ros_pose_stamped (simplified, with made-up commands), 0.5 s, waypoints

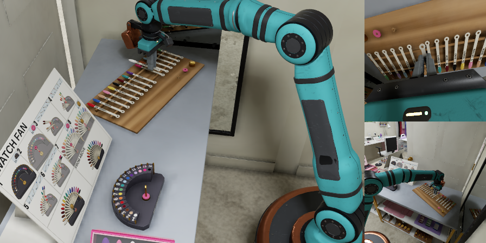R 621 -579 844, 0 0 -100, 58 81 0, 8. Camera 697 738 1729, -11 -74 -66, -99 12 3
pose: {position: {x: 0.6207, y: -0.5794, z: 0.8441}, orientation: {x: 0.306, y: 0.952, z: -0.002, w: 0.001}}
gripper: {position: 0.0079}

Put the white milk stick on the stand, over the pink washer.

pose: {position: {x: 0.6431, y: -0.3865, z: 0.8588}, orientation: {x: 0.025, y: 1.000, z: 0.002, w: 0.000}}
gripper: {position: 0.0003}
